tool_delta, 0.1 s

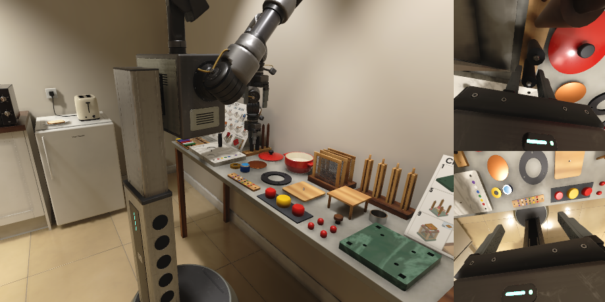R 123 205 1211, 0 100 0, 61 0 -80, 110. L 153 505 1601, 0 100 0, 52 0 -85, 31. Base. Camera 587, 0 33 94, 100 0 0

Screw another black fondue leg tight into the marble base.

R500500500 L500500500500500500470
